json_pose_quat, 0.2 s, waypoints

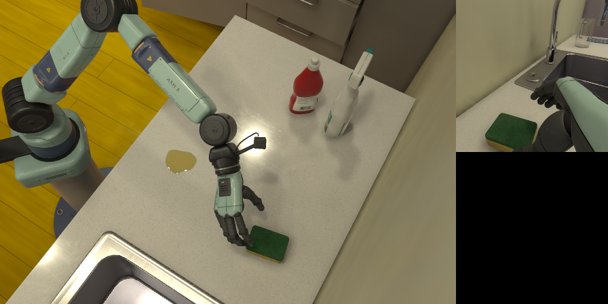R 503 -501 95, 39 -50 -77, -58 -79 22, 83, tips 15 -2 124, 21 96 125, 3 96 125, -12 97 122, -27 97 106. Camera 357 -775 1100, 13 42 -90, 96 -29 0
{"arm": {"position": [0.503, -0.501, 0.095], "rotation": [0.200, 0.905, -0.258, 0.274], "gripper": 0.083, "thumb": [0.015, -0.002, 0.124], "index": [0.021, 0.096, 0.125], "middle": [0.003, 0.096, 0.125], "ring": [-0.012, 0.097, 0.122], "little": [-0.027, 0.097, 0.106]}}

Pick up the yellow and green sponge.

{"arm": {"position": [0.516, -0.517, 0.070], "middle": [0.004, 0.096, 0.125]}}
